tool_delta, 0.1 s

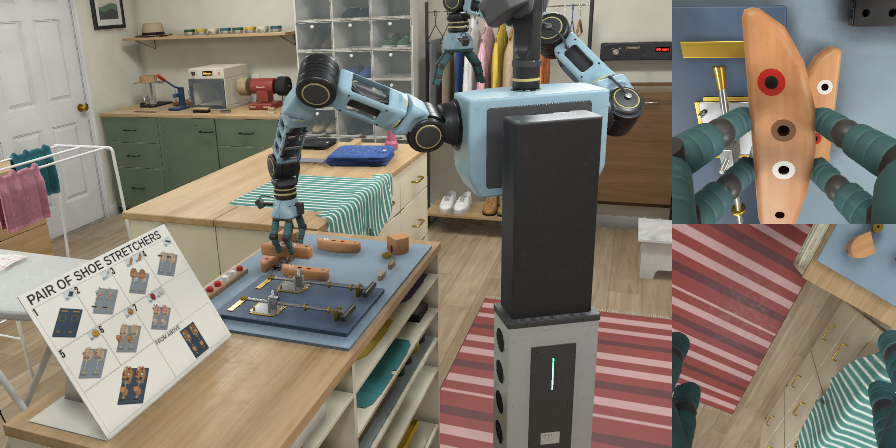R 344 230 2011, 0 100 0, -100 0 -9, 112, tips 19 -66 131, 19 66 131, -19 66 131, -19 -66 131. L -156 609 1709, 0 100 0, 40 0 92, 32, tips 19 23 130, 19 -25 131, -19 -24 131, -19 23 130. Base. Camera 1605, -2 31 95, 100 5 0

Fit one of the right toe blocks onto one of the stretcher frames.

R499499500500500500500 L501469508501500500485t500484495i500525490m500525491r500477491 B500500500
